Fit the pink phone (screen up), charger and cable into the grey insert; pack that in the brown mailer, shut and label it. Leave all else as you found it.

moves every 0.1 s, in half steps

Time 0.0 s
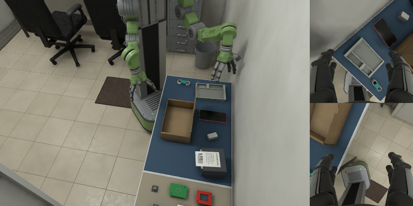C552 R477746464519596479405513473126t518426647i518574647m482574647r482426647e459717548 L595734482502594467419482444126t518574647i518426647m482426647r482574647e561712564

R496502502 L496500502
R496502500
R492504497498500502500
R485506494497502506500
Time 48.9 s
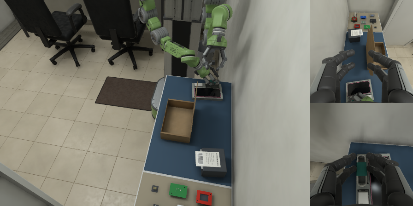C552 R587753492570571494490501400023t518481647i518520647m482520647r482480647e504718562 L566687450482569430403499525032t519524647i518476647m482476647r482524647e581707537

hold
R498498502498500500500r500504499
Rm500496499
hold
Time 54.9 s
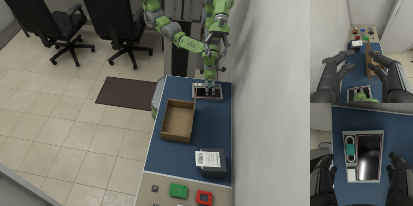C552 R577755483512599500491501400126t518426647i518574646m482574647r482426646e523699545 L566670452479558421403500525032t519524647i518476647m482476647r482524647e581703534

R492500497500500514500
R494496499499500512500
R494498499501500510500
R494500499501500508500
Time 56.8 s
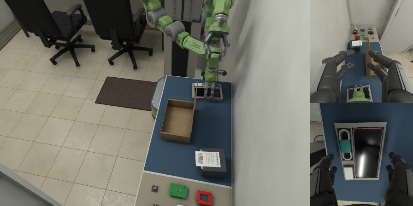C552 R575760482500600500491500400126t518426647i518574646m482574647r482426646e527697542 L566670452479558421403500525032t519524647i518476647m482476647r482524647e581703534

R498540502498502500500
R498536502
R500526502
R498514502
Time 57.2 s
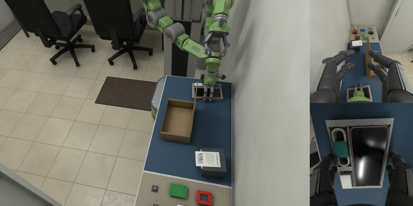C552 R575767482499600500490500401126t518426647i518574646m482574647r482426646e527699543 L566670452479558421403500525032t519524647i518476647m482476647r482524647e581703534

hold
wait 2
Rt500505500i500494500m500495500r500506500
hold
Rt500505500i500495500m500496500r500506500
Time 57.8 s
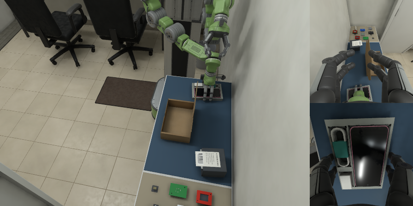C552 R575767482500600499490499401124t518430647i518569647m482570647r482430646e527700543 L566670452479558421403500525032t519524647i518476647m482476647r482524647e581703534

Rt500504500i500496500m500496500r500500501
Rt500503501i500493502m500494502r500507502
Rt500510503i500482504m500483504r500519504
Rt500518504i500472504m500473504r500531503
Rt500519504i500471504m500471504r500532504
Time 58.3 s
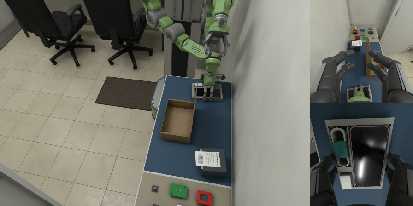C552 R575767482500600499490499401117t518433647i518566647m482566648r482433647e527700543 L566670452479558421403500525032t519524647i518476647m482476647r482524647e581703534

hold
Ri500472503r500530503
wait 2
R498488502
R498476502
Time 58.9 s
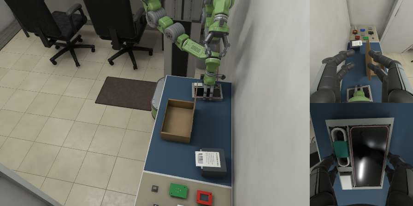C552 R574766482500600500490500401118t518432648i518566647m482566648r482433647e526700543 L566670452479558421403500525032t519524647i518476647m482476647r482524647e581703534

R498454502
R491436505
R463434512
R434446520502502500500
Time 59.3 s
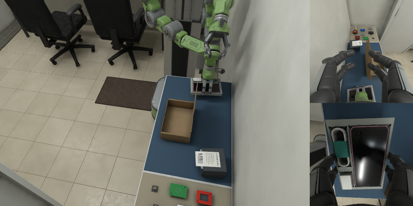C552 R570755483500600499490499401118t518432648i518567647m482567648r482433647e524697545 L566670452479558421403500525032t519524647i518476647m482476647r482524647e581703534

R416458524502504500500
R410466525
R408470525500504502500
R410470523
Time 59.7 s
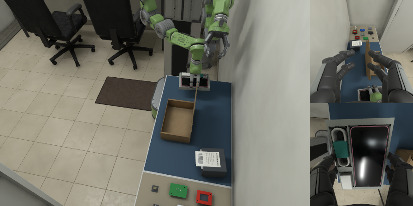C552 R551748488500600499487499401118t518432648i518567647m482567648r482433647e512699553 L566670452479558421403500525032t519524647i518476647m482476647r482524647e581703534

R410472523502504502500
R408472519502504502500
R405472513502506502500
R404474508500506502500
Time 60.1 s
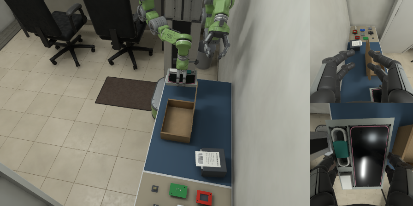C552 R532742492500600499484500401118t518432648i518567647m482567648r482433647e502698560 L566670452479558421403500525032t519524647i518476647m482476647r482524647e581703534

R405476501500506502500
R407478497502506500500
R404478489502506500500
R406480485500506502500
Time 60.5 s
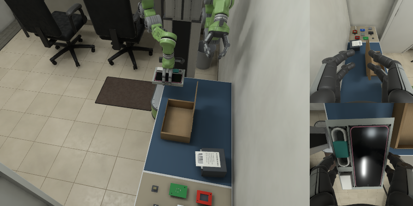C552 R512738490501600500480500402118t518432648i518567647m482567648r482433647e495696563 L566670452479558421403500525032t519524647i518476647m482476647r482524647e581703534

R409480483500506502500
R417482482500506502500
R434486486500506502500
R453488492
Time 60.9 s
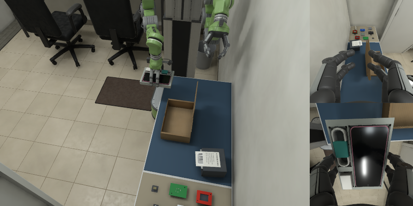C552 R496735486500600500475500403118t518432648i518567647m482567648r482433647e491694560 L566670452479558421403500525032t519524647i518476647m482476647r482524647e581703534

R475492497
hold
hold
hold
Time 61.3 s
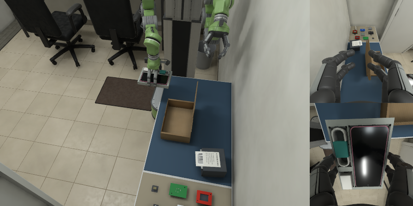C552 R494735486500600500475500403118t518432648i518567647m482567648r482433647e490694560 L566670452479558421403500525032t519524647i518476647m482476647r482524647e581703534

hold
hold
R502496502
hold
hold
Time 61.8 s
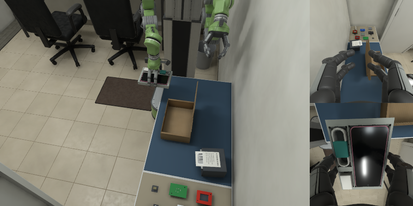C552 R495735486500600500475500403118t518432648i518567647m482567648r482433647e490694560 L566670452479558421403500525032t519524647i518476647m482476647r482524647e581703534

hold
B500498504
B499491514
B499480529
B499469544
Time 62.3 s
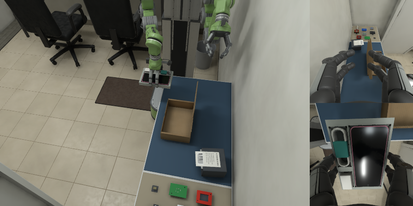C552 R497735485499600500479500402118t518432648i518567647m482567648r482433647e488694559 L570670454482558420402499521032t519524647i518476647m482476647r482524647e580703537

B499461556
B499455565
B500452571
B500450573
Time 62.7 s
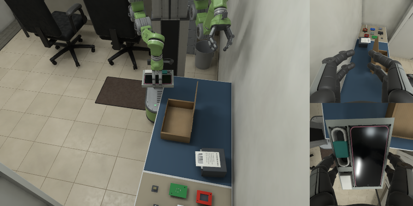C552 R500734482500600500497500400118t518432648i518567647m482567648r482433647e478694554 L577669465497558418400500503032t519524647i518476647m482476647r482524647e573703550

B500450573
B500455565
R484482514 B499462556
B498470544
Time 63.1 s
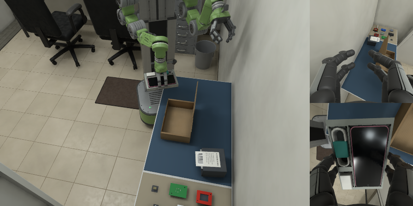C552 R502736483499600502517502402118t518432648i518567647m482567648r482433647e467695549 L581668481514557419401500483032t519524647i518476647m482476647r482524647e561703563

B499480530
B501491515
B501497506
B501494506
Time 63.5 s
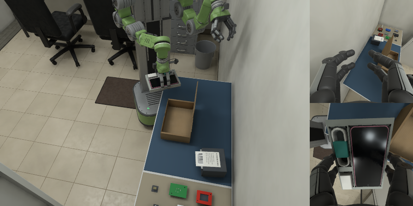C552 R506736481499600502523502403118t518432648i518567647m482567648r482433647e465695546 L585670483518558420403500477032t519524647i518476647m482476647r482524647e558703565

B502487512
B503479519
B504473525
B505466531
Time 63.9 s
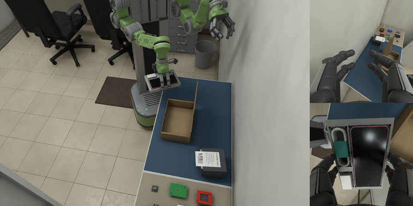C552 R504736479499600501528502404118t518432648i518567647m482567648r482433647e461695542 L583669486522557421404500472032t519524647i518476647m482476647r482524647e552703566

B507461537
B508456542
R498486502 B509452546
B509447551
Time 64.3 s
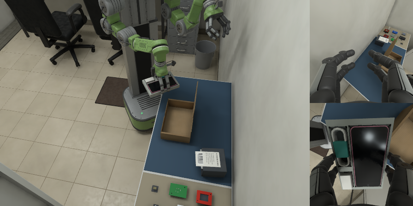C552 R502736474498600501539502408118t518432648i518567647m482567648r482433647e451695531 L580669490532557425408500461032t519524647i518476647m482476647r482524647e539703565

B510442555
B511436561
B514432565
B514432565
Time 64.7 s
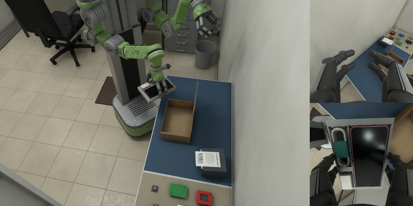C552 R496736465499600501555501416118t518432648i518567647m482567648r482433647e441694513 L569668494545557431416501446032t519524647i518476647m482476647r482524647e522703563

B514432566
B514431567
B514429568
B514429568
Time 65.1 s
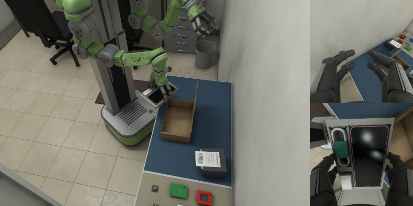C552 R500736455499600500570501429118t518432648i518567647m482567648r482433647e433694491 L566670498557558442429500430032t519524647i518476647m482476647r482524647e503703556

B514429568
B513430568
R504506483502502500500 B513430567
B514432564
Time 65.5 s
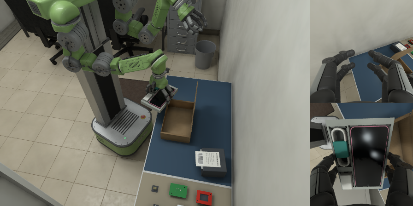C552 R501734447500600500583500444118t518432648i518567647m482567648r482433647e430694466 L556669503568557454444500417032t519524647i518476647m482476647r482524647e484703544

B514434562
B512438559
B510442556
B509447551
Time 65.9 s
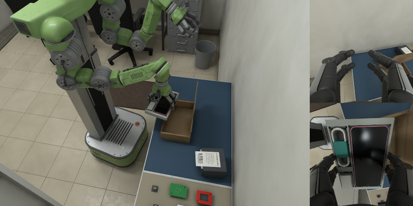C552 R504735436500600500591500459118t518432648i518567647m482567648r482433647e430694445 L549670501575558467459500409032t519524647i518476647m482476647r482524647e470703531

Rt500517503i500469503 B509451547
B508456542
B506461536
B505467531
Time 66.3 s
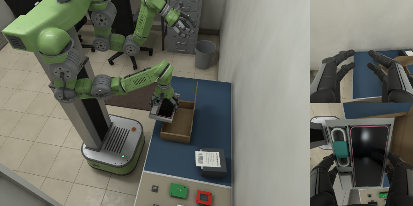C552 R507735431500600500596500471118t518432647i518566647m482567648r482433647e433694430 L543670501578558477471500404032t519524647i518476647m482476647r482524647e462703520

B504473526
B503480520
B502486513
B501493507
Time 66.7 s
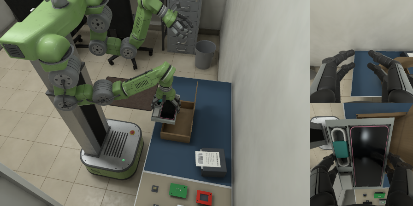C552 R508735429500600500597500477118t518432647i518566647m482567648r482433647e435694423 L540669501580557482477500403032t519524647i518476647m482476647r482524647e458703515

hold
hold
hold
hold
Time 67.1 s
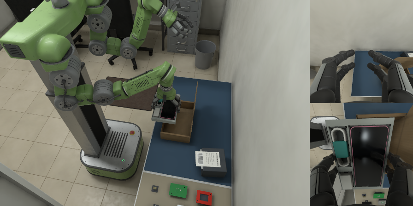C552 R509735429500600500597500478118t518432647i518566647m482567648r482433647e435694422 L540670502580558482478500402032t519524647i518476647m482476647r482524647e458703514

hold
R498498498
hold
hold
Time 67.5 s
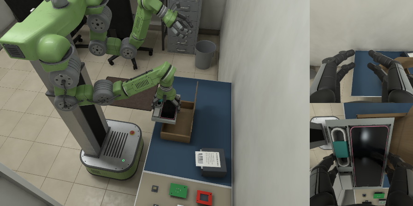C552 R509735429500600500597500478118t518432647i518566647m482567648r482433647e435694422 L540670501580558482478500402032t519524647i518476647m482476647r482524647e458703514

hold
R512510499
R530526494
R541536491
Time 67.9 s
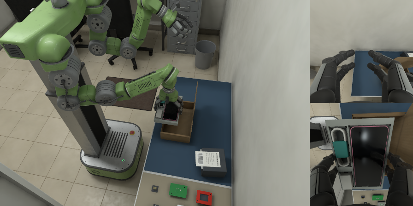C552 R513739429500600500597500478118t518432647i518566647m482567648r482433647e438695422 L540670502580557482478500402032t519524647i518476647m482476647r482524647e458703514

R545538491
R543534491
R539528491500498498500
R531524492
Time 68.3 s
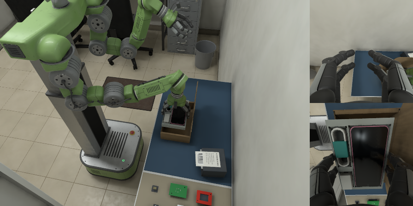C552 R523746427499600500598501478118t518432647i518566647m482567648r482433647e446698422 L541670501580558482478500402032t519524647i518476647m482476647r482524647e458703514

R526526495
R514530496
R502534500
R498536500
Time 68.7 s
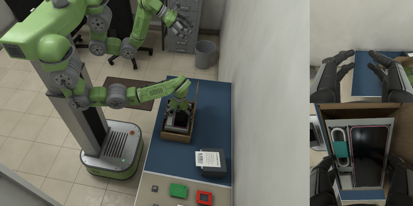C552 R525754426500600500598500478118t518432647i518566647m482567648r482433647e449701422 L540670501580558482478500402032t519524647i518476647m482476647r482524647e458703514

R496536500
R498532500
R498532498
R498528498
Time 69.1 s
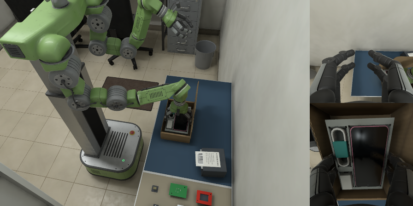C552 R525761426500600500598500479118t518432647i518566647m482567648r482433647e448705422 L540670502580558482478500402032t519524647i518476647m482476647r482524647e458703514

R496526498
R496524500
R496522500
R498512500
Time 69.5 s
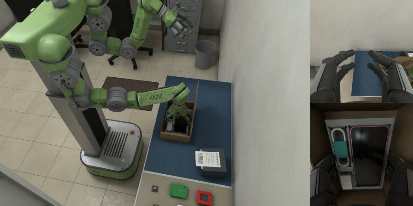C552 R525766426500600500598500479118t518432647i518566647m482567648r482433647e448707422 L540670501580558482478500402032t519524647i518476647m482476647r482524647e458703514

hold
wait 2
Rt500513503i500477504m500479504r500523504
Rt500504501i500492502m500493502r500508502
Rt500499500i500501500m500501500r500499500
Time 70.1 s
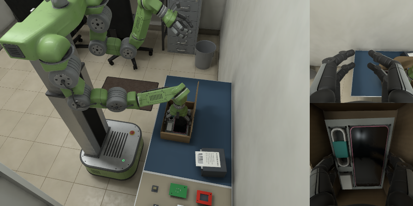C552 R525766426500600500598500479119t518432647i518567647m482567648r482432647e448707422 L540670501580558482478500402032t519524647i518476647m482476647r482524647e458703514

Rt500499500i500501500m500501500r500499500
Rt500498500i500501500m500501500r500499500
Ri500501500m500501500
hold
hold
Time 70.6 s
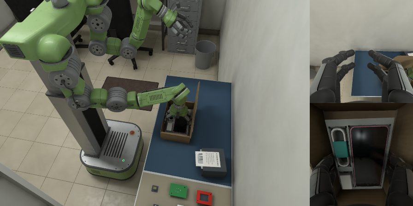C552 R525766426500600500598500479121t518431648i518568647m482568648r482431647e448707422 L540670501580558482478500402032t519524647i518476647m482476647r482524647e458703514

R498498498510500499500m500502500
R496496497518500496500i500501500
R496496497522500495500t500498499
R498496496520500496500t500497499
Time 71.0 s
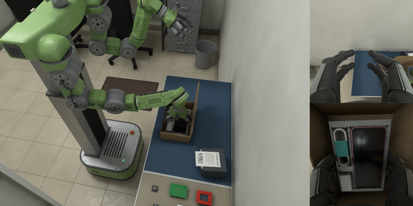C552 R525766426503599512598500478122t518431648i518568648m482568648r482431647e446708420 L540670502580558482478500402032t519524647i518476647m482476647r482524647e458703514

R500494498500500500500r500499500
R498492502477500507500m500503499
R501490506463500509500i500502499
R501488508465500508500
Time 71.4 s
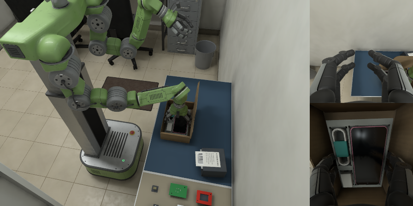C552 R525765426499600495598500478122t518430647i518568648m482568648r482430647e448707422 L540670501580558482478500402032t519524647i518476647m482476647r482524647e458703514

R498478504482500504500
R498468498504500498500t500497499m500503499
R498466496516500496500
R496470497516500496500m500504498
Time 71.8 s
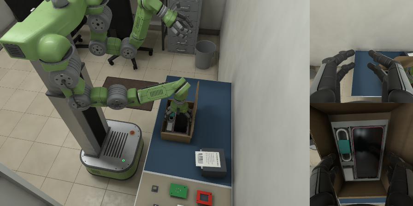C552 R525759426500600497598500478123t518430647i518569647m482569648r482431647e449704423 L540670502580557482478500402032t519524647i518476647m482476647r482524647e458703514

R496482498m500503499
Ri500502500
Ri500501500
Rm500502499
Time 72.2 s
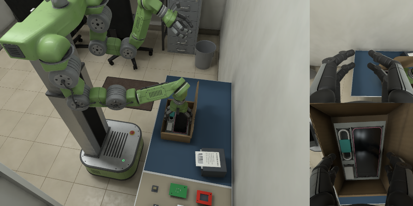C552 R525758426501600499598499478123t518430647i518569647m482570648r482431647e448704422 L540670502580558482478500402032t519524647i518476647m482476647r482524647e458703514

Rt501497499i500500499
hold
L500498502500498498500
Ri500501500 L503498506498494498500
R498498500t500497499 L505498507498492498500e496500498
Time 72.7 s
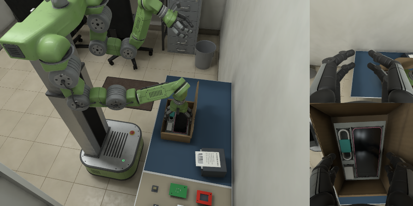C552 R525758426501600499598499478123t519430647i518569647m482570647r482431647e448703422 L541670502581557483480499402032t519524647i518476647m482476647r482524647e458704514

Rm500502500 L509498509498490496500e490500497
Re506516499 L511496509495486495500e487500495
L513496510495484493500e487502495
Rm500501499 L516494512495482491500e487504495
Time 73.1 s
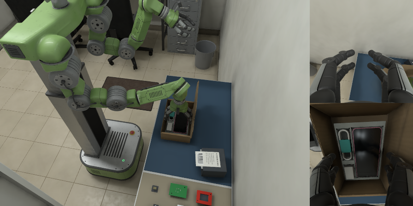C552 R525758426500600500598499478123t519430647i518569647m482570648r482430647e448705422 L545669505584553490490497401032t519524647i518476647m482476647r482524647e455703514

L518490514492480487500e489506495
L518488514490480485500e487506495
L520486512490480483500e485506496
L521482510487480479500e483506496
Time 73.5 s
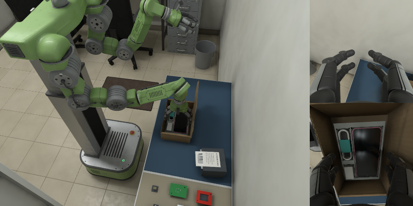C552 R525758426501600499598499478123t519429647i518568647m482569647r482430647e448705422 L550666508590543500505490401032t519524647i518476647m482476647r482524647e453704513

Ri500501500e502500500 L523478507485480476500e479504496
L523472503485482474500
L520468500484484470500
Rm500501500 L518462500484486466500
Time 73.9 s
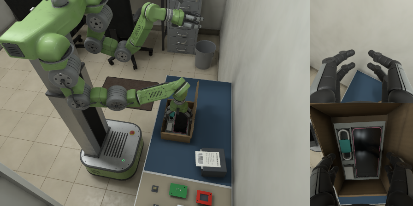C552 R525758426501600500598499478123t519429647i518569647m482569647r482430647e448705422 L555660509597525507514476404032t519524647i518476647m482476647r482524647e450706512

Rt499498499 L518458498486488463500
L514450500489490461500
L510446501497494458500
Rt500498500 L507444505509494457500
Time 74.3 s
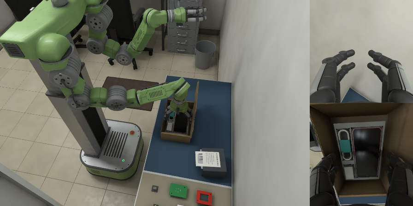C552 R525758426501600500598499478123t518429647i518569648m482569648r482430647e448705422 L558649509599497513511467406032t519524647i518476647m482476647r482524647e452712510

L503440508521492455500
L499440508535492456500
L495440507549490458500
Rt500499499i500503499m500502499 L488444501559486459500
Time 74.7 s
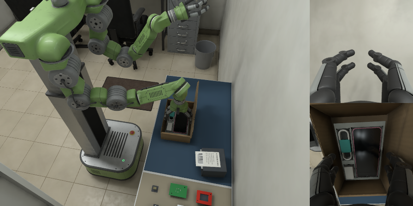C552 R525758426500600500598500478123t518429648i518569648m482569648r482430647e448705422 L558635510592463513511491401032t519524647i518476647m482476647r482524647e452716511

Rt500502500i500496501m500497501r500505501 L483450490566486460500
Rt500507502i500489503m500490503r500512503 L481456476568490460500
Rt500509502i500486503m500486503r500514503 L477462462566498462500
Rt500498499i500505498m500504498r500495499 L472470451556510465500
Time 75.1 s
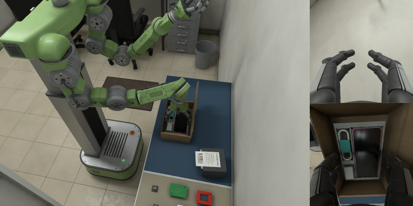C552 R525758426500600500598500478106t518437649i518558650m482560650r482441650e448705422 L554626504578437495519531407032t519524647i518476647m482476647r482524647e447716513

L465478442549524470500e435402514
Rr500489497 L461492414550544478500
L466510405547556492500
Rt500497499 L475522426535554506500
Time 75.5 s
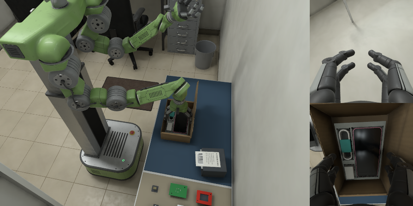C552 R525758426500600500598499478122t518430647i518569647m482570647r482431647e449706422 L546625488562435456499556417032t519524647i518476647m482476647r482524647e440703516

L477530446526550517500
Rt500499499r500498499 L481538458523546527500
Ri500503499 L484548468522538536500
L489558479523530542500
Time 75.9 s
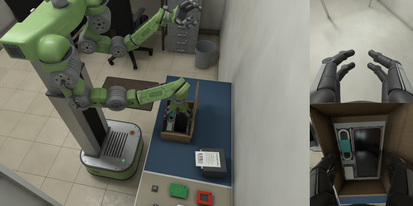C552 R525758426501600500598499478123t518430646i518569647m482569647r482430647e448706422 L543635479556458429463564433032t519524647i518476647m482476647r482524647e442702517

Rm500502499 L495566489522524548500
Ri500504499r500498500 L500572500522518552500
Rt501499500 L503574512521510554500
L505578524519502556500
